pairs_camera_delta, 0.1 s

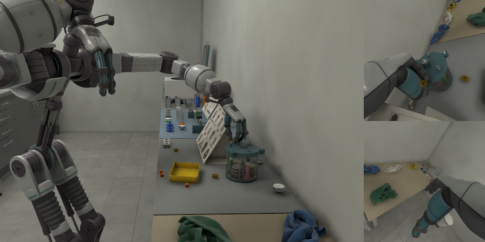R -231 -103 904, -2 97 25, 51 22 -83, 119, tips 21 -14 152, 30 130 154, 6 130 155. L 257 84 1558, 0 97 24, -67 -18 72, 20, tips 23 -37 153, 34 -76 154, 9 -80 154. Base. Camera 1417, 1 -97 -24

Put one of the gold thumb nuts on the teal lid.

R: position x=+0 y=+0 z=+0 thumb thumb_x=+0 thumb_y=+0 thumb_z=+0 index index_x=+0 index_y=+0 index_z=+0 middle middle_x=+0 middle_y=+0 middle_z=+0 | L: position x=+0 y=-1 z=-1 rotation rx=+0.2 ry=-13.7 rz=-2.9 grip=+10 thumb thumb_x=-1 thumb_y=+5 thumb_z=+0 index index_x=+0 index_y=-6 index_z=+0 middle middle_x=+0 middle_y=-4 middle_z=+0 | base forward=+0 left=+0 turn_left=+0.0
